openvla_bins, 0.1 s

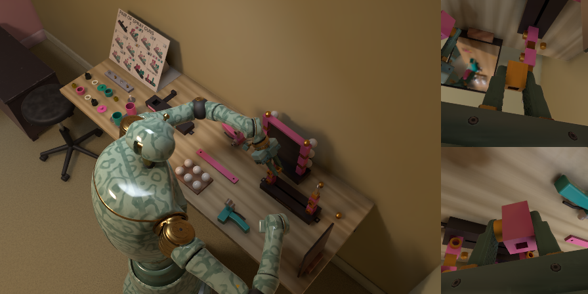R 203 320 1632, 4 24 97, -100 0 5, 40. L 227 92 1640, 52 79 33, 67 -61 42, 22. Base. Camera 1641, -3 -59 -81

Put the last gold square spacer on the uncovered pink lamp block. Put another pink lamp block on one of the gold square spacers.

132 123 125 128 136 139 70 127 112 130 128 128 128 1 128 128 128
